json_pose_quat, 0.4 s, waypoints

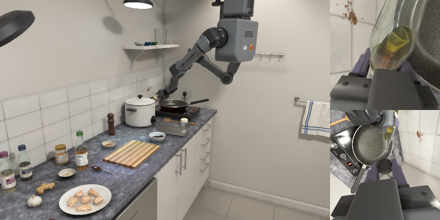R 502 -48 406, 52 2 -85, 85 10 52, 32. L 690 25 175, 83 -23 -51, -53 -3 -85, 60. Base. Camera -827 1715 708, 62 -73 -28, -76 -65 1
{"right": {"position": [0.502, -0.048, 0.406], "rotation": [0.196, 0.644, 0.715, 0.189], "gripper": 0.032}, "left": {"position": [0.690, 0.025, 0.175], "rotation": [0.266, -0.582, 0.645, -0.417], "gripper": 0.060}, "base": [0.000, 0.000, 0.000]}

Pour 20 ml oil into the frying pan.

{"right": {"position": [0.502, -0.047, 0.406], "gripper": 0.000}, "left": {"position": [0.666, 0.030, 0.201], "rotation": [0.127, -0.659, 0.591, -0.448], "gripper": 0.050}}
